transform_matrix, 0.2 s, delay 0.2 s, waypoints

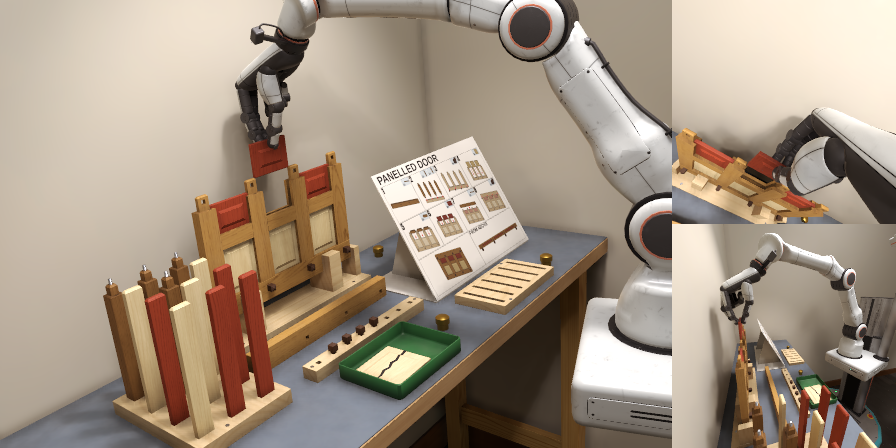R 789 -85 382, 1 1 -100, 94 -33 1, 2, tips 21 53 177, 34 76 178, 9 77 178, -14 61 79, -31 60 72. Base. Camera 99 1050 610, 42 -85 -30, -91 -41 -11
matrix: 0.331 0.944 0.008 0.789 0.944 -0.331 0.008 -0.085 0.010 0.005 -1.000 0.382; gripper: 0.002; thumb: 0.021 0.053 0.177; index: 0.034 0.076 0.178; middle: 0.009 0.077 0.178; ring: -0.014 0.061 0.079; little: -0.031 0.060 0.072
base: 0.000 0.000 0.000

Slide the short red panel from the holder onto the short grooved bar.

matrix: 0.326 0.945 0.008 0.788 0.945 -0.326 0.007 -0.085 0.009 0.005 -1.000 0.372; gripper: 0.000; thumb: 0.023 0.072 0.170; index: 0.031 0.064 0.174; middle: 0.008 0.069 0.174
base: 0.000 0.001 0.000
